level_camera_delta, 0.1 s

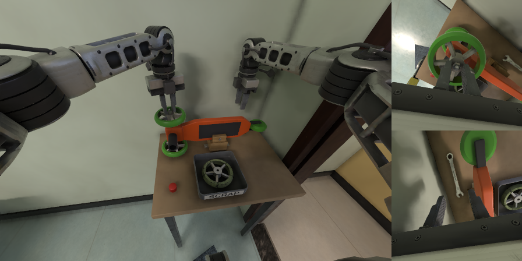R 197 282 520, 0 100 0, 13 0 -99, 44. L -96 249 415, 0 100 0, 88 0 48, 21. Base. Head -11 40. Camera 468, 0 64 76, 100 0 0

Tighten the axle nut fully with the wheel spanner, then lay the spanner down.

R500500500 L500500500500441499500 B500500500
